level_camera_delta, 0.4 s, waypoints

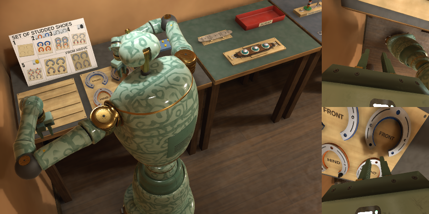R -235 1232 1285, -1 100 0, 55 1 83, 26. L -546 1178 825, 1 100 0, 92 -1 38, 35. Base. Camera 1303, -1 77 64, 100 1 0

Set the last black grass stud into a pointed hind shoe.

R535500617501431500500 L500500500500500500500 B500500500
